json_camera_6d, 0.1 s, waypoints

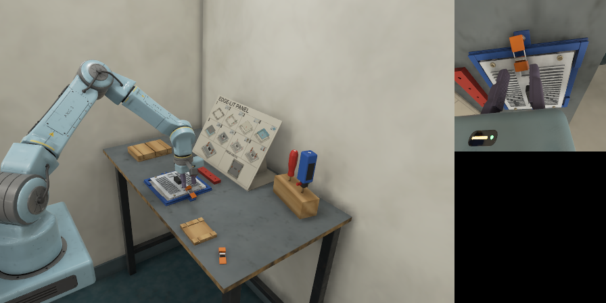R -155 120 1196, 2 93 37, -75 26 -61, 33. Base. Camera 1481, 4 -90 -43
{"arm": {"position": [-0.155, 0.120, 1.196], "rotation": [0.661, 0.264, -0.703, -0.751, 0.256, -0.609], "gripper": 0.033}, "base": [0.000, 0.000, 0.000]}

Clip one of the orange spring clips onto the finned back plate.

{"arm": {"position": [-0.157, 0.135, 1.203], "rotation": [0.663, 0.254, -0.704, -0.748, 0.251, -0.614], "gripper": 0.033}, "base": [0.000, 0.000, 0.000]}
